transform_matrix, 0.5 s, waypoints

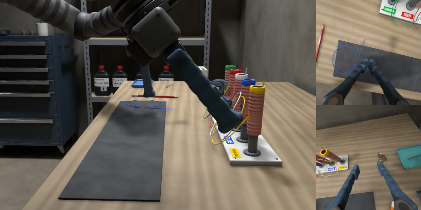R 599 -304 150, 64 -7 -76, -11 -99 0, 60. L 515 189 64, 16 -1 -99, -4 -100 1, 0. Camera 483 -712 270, 6 96 -26, 100 -6 0
right matrix: 0.760 -0.108 0.641 0.599 -0.080 -0.994 -0.072 -0.304 0.645 0.003 -0.764 0.150; gripper: 0.060
left matrix: 0.986 -0.040 0.160 0.515 -0.039 -0.999 -0.014 0.189 0.161 0.008 -0.987 0.064; gripper: 0.000

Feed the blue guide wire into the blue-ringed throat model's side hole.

right matrix: 0.760 -0.109 0.640 0.599 -0.080 -0.994 -0.073 -0.304 0.645 0.004 -0.765 0.150
left matrix: 1.000 0.028 0.002 0.494 0.028 -1.000 -0.002 0.231 0.002 0.002 -1.000 0.029
